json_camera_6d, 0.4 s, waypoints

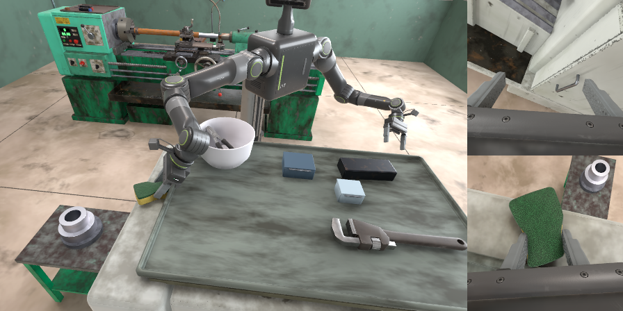R -230 98 805, -60 66 46, -19 -67 72, 46. L 787 -58 1285, -22 94 -26, -88 -30 -36, 110. Camera 1818, 4 -79 -62
{"right": {"position": [-0.230, 0.098, 0.805], "rotation": [-0.779, -0.344, -0.523, -0.189, -0.667, 0.720], "gripper": 0.046}, "left": {"position": [0.787, -0.058, 1.285], "rotation": [0.417, -0.147, -0.897, -0.882, -0.304, -0.360], "gripper": 0.110}}

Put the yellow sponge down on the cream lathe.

{"right": {"position": [-0.234, 0.110, 0.792], "rotation": [-0.743, -0.264, -0.615, -0.329, -0.657, 0.679], "gripper": 0.045}, "left": {"position": [0.787, -0.058, 1.285], "rotation": [0.417, -0.148, -0.897, -0.882, -0.305, -0.360], "gripper": 0.110}}
